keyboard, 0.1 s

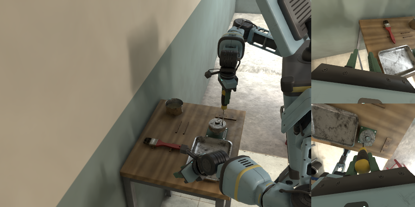R 267 825 1180, 0 100 0, -16 0 99, 29. L 35 874 798, -51 71 49, 69 -1 72, 31. Base. Camera 1053, -4 57 82, 100 7 0

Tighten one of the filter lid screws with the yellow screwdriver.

R> a1 s1 e12 x28
